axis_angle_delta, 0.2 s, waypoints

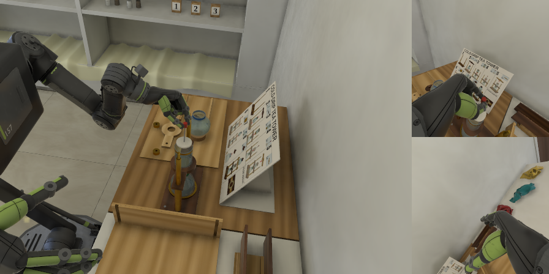R 442 -417 1306, 70 65 -29, 57 -75 -33, 96, tips 15 -12 123, 21 106 124, 4 106 125, -13 107 122, -28 104 102. L 553 45 1099, 56 -48 -68, -65 -76 1, 1, tips 16 -37 124, 16 -59 125, 7 -45 63, -10 -43 56, -22 -42 51. Base. Camera 607 -656 1699, 2 73 -68, 100 4 7

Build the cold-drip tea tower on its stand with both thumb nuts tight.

right position: 0.0 0.0 0.0; rotation: -0.98 -0.19 -0.05 0.1; index: 0.0 0.0 0.0; ring: 0.0 0.0 0.0
left position: 0.0 0.0 0.0; gripper: 0.0; thumb: 0.1 -0.9 -0.3; index: 0.1 0.9 -0.3; middle: 0.0 0.0 0.0; ring: 0.0 0.0 0.0; little: 0.0 0.0 0.0
base: 0.0 0.0 0.0
